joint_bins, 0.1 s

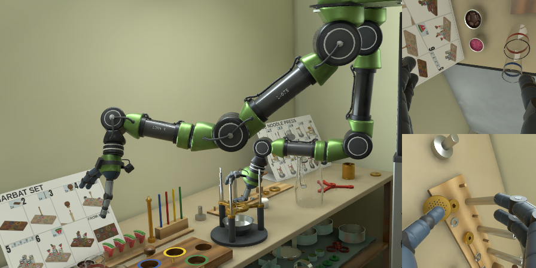R joints -10 -3 96 7 -76 35, 576 -156 109, 77 -15 -62, 50 -45 74, 63, tips 0 -41 145, 12 40 147, -12 40 146. L joints 20 45 58 -27 -101 -46, 728 506 276, 47 14 -87, -80 49 -35, 126, tips 0 75 145, 12 -74 147, -12 -74 147. Torso joints 752. Base. Camera -222 1636 744, 45 -87 -20, -89 -45 -5

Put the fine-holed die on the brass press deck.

127 128 127 134 135 152 128 128 128 128 128 128 128 128 128 128 128 128 128 128 128 128 255 128 128 128 128 128 128 128 128 128 128 128 128 128
